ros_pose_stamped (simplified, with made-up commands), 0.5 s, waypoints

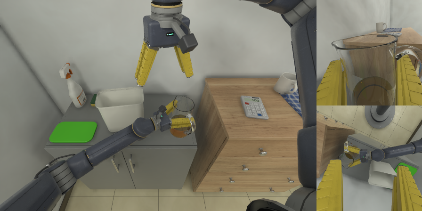R 429 -123 1250, 0 0 -100, -5 100 0, 110. L 543 -272 948, 22 -98 0, -98 -22 0, 110. Camera 99 -20 1487, 68 -18 -71, -25 -97 0
right_pose: {position: {x: 0.4292, y: -0.1235, z: 1.2495}, orientation: {x: 0.025, y: -1.000, z: -0.001, w: 0.000}}
right_gripper: {position: 0.1101}
left_pose: {position: {x: 0.5429, y: -0.2715, z: 0.9476}, orientation: {x: 0.552, y: -0.443, z: 0.551, w: 0.442}}
left_gripper: {position: 0.1102}

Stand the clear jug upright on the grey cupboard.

left_pose: {position: {x: 0.5427, y: -0.2711, z: 0.9477}, orientation: {x: 0.552, y: -0.443, z: 0.550, w: 0.442}}
left_gripper: {position: 0.0934}
